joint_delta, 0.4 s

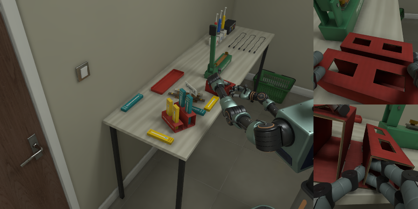R joints 25 -2 73 -134 29 -155, 764 -137 26, 91 37 -20, 42 -87 27, 0, tips 0 -7 145, 12 10 146, -12 4 147. L joints 61 -14 38 29 -54 41, 803 -47 105, 59 -60 -54, -75 -66 -7, 116, tips 0 67 145, 12 -66 147, -12 -65 147. Torso joints 637. Base. Camera -489 971 1130, 73 -31 -61, -39 -92 0

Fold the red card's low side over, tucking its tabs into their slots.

R505502498501509506501t500523487i500477487m500485492 L501499481497508490499t500499500i500500500m500501500 B500500500
